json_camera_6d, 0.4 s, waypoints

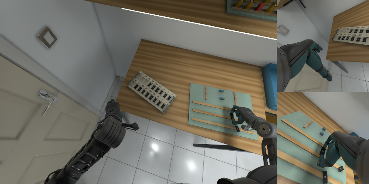R 575 150 696, 0 40 92, 22 -90 39, 19, tips 17 23 107, 17 69 108, 6 45 64, -10 42 56. L -101 113 580, 0 40 92, 27 88 -39, 96, tips 15 12 123, 21 -106 124, 4 -106 125, -13 -107 122. Base. Head -15 66. Camera 755, 0 -40 -92
{"right": {"position": [0.575, 0.150, 0.696], "rotation": [-0.975, -0.203, 0.092, 0.223, -0.895, 0.386], "gripper": 0.019, "thumb": [0.017, 0.023, 0.107], "index": [0.017, 0.069, 0.108], "middle": [0.006, 0.045, 0.064], "ring": [-0.010, 0.042, 0.056]}, "left": {"position": [-0.101, 0.113, 0.580], "rotation": [0.964, -0.243, 0.106, 0.266, 0.884, -0.386], "gripper": 0.096, "thumb": [0.015, 0.012, 0.123], "index": [0.021, -0.106, 0.124], "middle": [0.004, -0.106, 0.125], "ring": [-0.013, -0.107, 0.122]}, "base": [0.000, 0.000, 0.000], "head": [-0.269, 1.160]}

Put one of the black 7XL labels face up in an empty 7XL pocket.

{"right": {"position": [0.575, 0.147, 0.690], "rotation": [-0.975, -0.203, 0.091, 0.222, -0.896, 0.385], "gripper": 0.004, "thumb": [0.017, 0.027, 0.106], "index": [0.018, 0.063, 0.106], "middle": [0.007, 0.045, 0.063], "ring": [-0.010, 0.043, 0.056]}, "left": {"position": [-0.101, 0.112, 0.580], "rotation": [0.964, -0.243, 0.107, 0.266, 0.884, -0.385], "gripper": 0.096, "thumb": [0.015, 0.012, 0.123], "index": [0.021, -0.106, 0.124], "middle": [0.004, -0.106, 0.125], "ring": [-0.013, -0.107, 0.122]}, "base": [0.000, 0.000, 0.000], "head": [-0.269, 1.160]}
